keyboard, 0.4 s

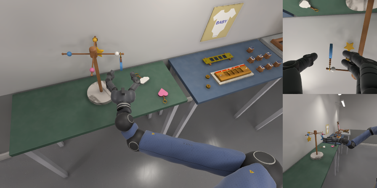R -55 632 576, -10 3 99, -100 0 -10, 76, tips 0 -50 177, 15 48 178, -15 48 178. Base. Camera 862, 5 80 59, 100 -6 0

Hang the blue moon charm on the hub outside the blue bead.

> a2 w6 x11 thumb 0 5 0 index 0 -6 0 middle 0 -6 0
